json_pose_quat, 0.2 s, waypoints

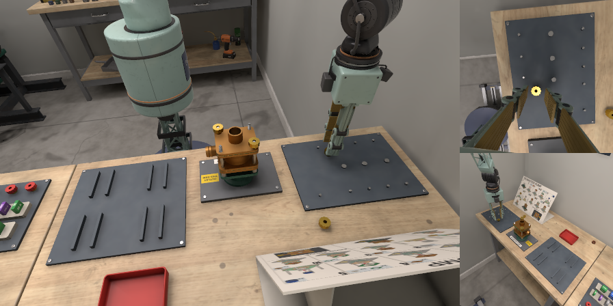R 552 -590 55, 0 0 -100, -24 -97 0, 44. Camera 234 -1087 563, 4 70 -71, 99 -12 -7
{"arm": {"position": [0.552, -0.590, 0.055], "rotation": [0.000, 0.993, -0.118, -0.001], "gripper": 0.044}}

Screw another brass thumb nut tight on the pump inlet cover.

{"arm": {"position": [0.552, -0.590, 0.050], "rotation": [0.000, 0.999, -0.047, -0.001]}}
